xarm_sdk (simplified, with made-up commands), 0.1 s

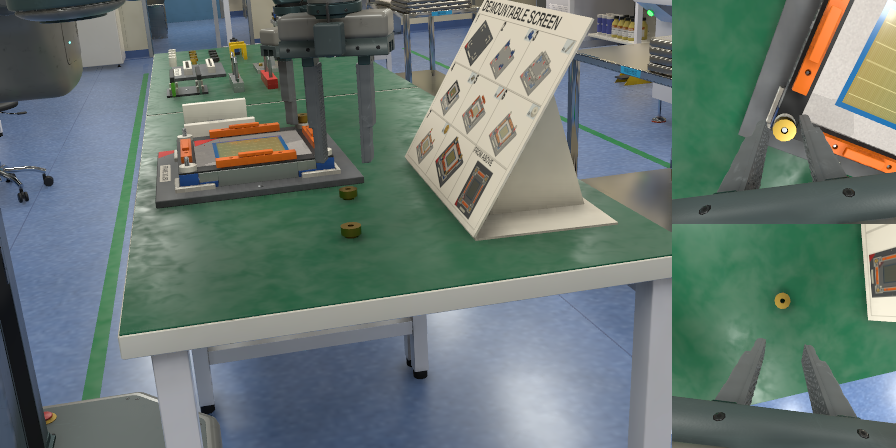R 478 -445 130, 0 0 -100, 91 -41 0, 46. L 504 113 64, 0 0 -100, -86 -51 -1, 39. Base. Camera 299 -1424 385, 15 93 -33, 98 -19 -7
right.set_servo_cartesian([477.5, -444.9, 129.7, -179.9, 0.0, 66.1])
right.set_gripper_position(305)
left.set_servo_cartesian([504.3, 112.7, 63.6, -179.7, 0.1, -59.3])
left.set_gripper_position(260)
base.move(0.0, 0.0, 0.0)

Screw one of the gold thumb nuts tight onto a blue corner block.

right.set_servo_cartesian([477.4, -444.9, 129.8, -179.9, 0.0, 66.1])
left.set_servo_cartesian([504.3, 112.5, 63.9, -179.6, 0.2, -57.0])
